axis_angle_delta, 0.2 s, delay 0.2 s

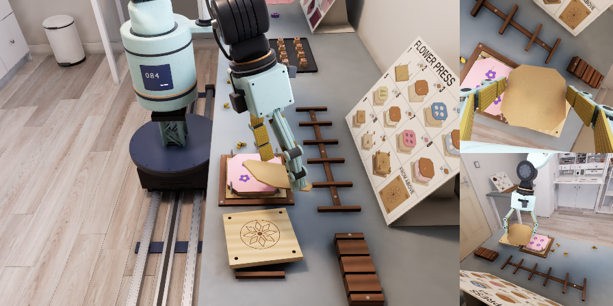R 888 443 117, 18 25 -95, 89 36 26, 139. Base. Camera 1473 363 674, -75 -4 -65, -2 100 -4

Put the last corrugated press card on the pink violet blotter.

position: -4.6 -2.8 -1.0; rotation: 0.61 0.59 -0.52 18.6; gripper: 12.9
